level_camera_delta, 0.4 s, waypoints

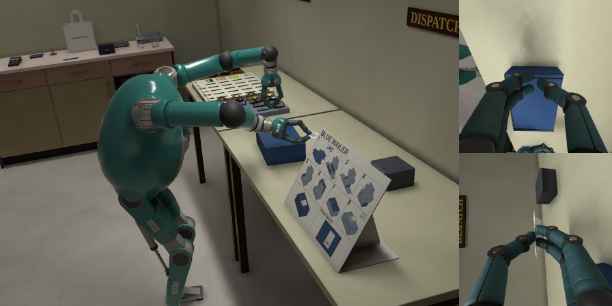R 248 732 1732, 95 20 -25, -22 98 -5, 0, tips 0 -6 145, 12 6 146, -12 6 146. L 136 707 2056, -1 100 0, 100 1 9, 4, tips 0 11 146, 12 -10 147, -12 -10 147. Base. Camera 879, -4 41 91, 100 9 0

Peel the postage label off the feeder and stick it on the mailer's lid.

R433501576499503504500t500510495i500491496m500492497 L520506459500499500499t500500500i500501500m500499500 B500500500
